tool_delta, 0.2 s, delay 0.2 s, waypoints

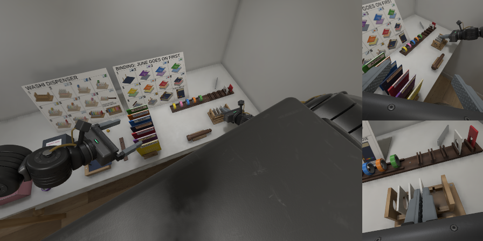R 268 737 498, -32 55 77, 93 4 36, 3. L -187 448 205, 55 53 65, 74 6 -67, 110. Base. Camera 1607, 0 87 49, 100 0 0

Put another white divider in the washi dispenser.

R493499508497494497497 L500500500
